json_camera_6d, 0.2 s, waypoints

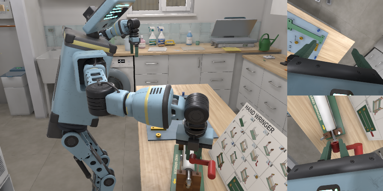R 168 208 776, 7 82 57, 96 10 -28, 23. L -68 -306 1668, 1 92 39, -32 -36 88, 110. Base. Camera 689, -1 -92 -38
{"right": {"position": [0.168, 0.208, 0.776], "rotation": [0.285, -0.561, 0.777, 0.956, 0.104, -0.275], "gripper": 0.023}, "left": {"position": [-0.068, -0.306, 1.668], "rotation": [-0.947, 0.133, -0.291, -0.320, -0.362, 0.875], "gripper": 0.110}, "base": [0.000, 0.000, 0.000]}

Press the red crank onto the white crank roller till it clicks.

{"right": {"position": [0.154, 0.264, 0.760], "rotation": [0.194, -0.563, 0.803, 0.979, 0.065, -0.191], "gripper": 0.000}, "left": {"position": [-0.068, -0.306, 1.668], "rotation": [-0.947, 0.132, -0.291, -0.320, -0.363, 0.875], "gripper": 0.110}, "base": [0.000, 0.000, 0.000]}
